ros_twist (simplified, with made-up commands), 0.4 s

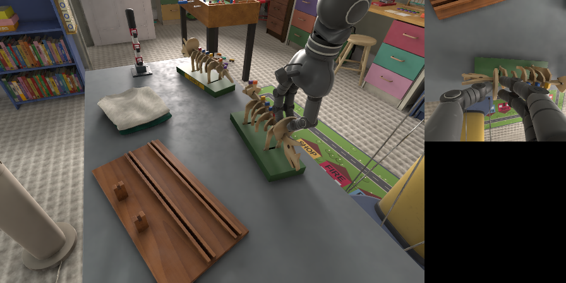R 624 -83 161, 2 -15 -99, 10 -98 15, 11, tips 0 -17 176, 15 17 178, -15 17 178. Camera 913 324 500, -17 -72 -67, -98 21 2

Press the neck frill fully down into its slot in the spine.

twist: {linear: {x: 0.001, y: -0.004, z: 0.000}, angular: {x: 0.00, y: 0.00, z: 0.00}}
gripper: {position: 0.014}
thumb: {thumb_x: 0.000, thumb_y: -0.005, thumb_z: 0.000}
index: {index_x: 0.000, index_y: 0.003, index_z: 0.000}
middle: {middle_x: 0.000, middle_y: 0.004, middle_z: 0.000}
